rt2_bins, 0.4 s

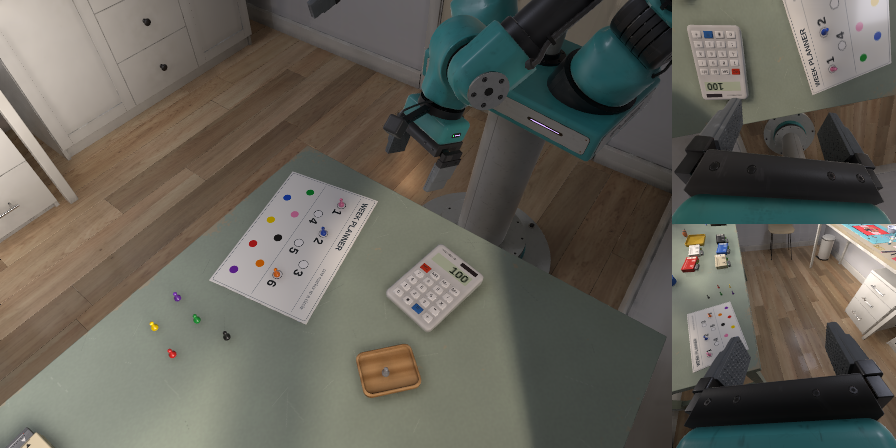R 501 -287 296, 93 -13 -34, -6 -98 20, 94. L 587 95 170, 31 -7 -95, -21 -98 0, 94. Camera 1040 419 710, -40 -47 -79, -73 68 -4

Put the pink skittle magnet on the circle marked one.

0 128 128 128 128 128 128 0 118 149 143 128 130 138 1
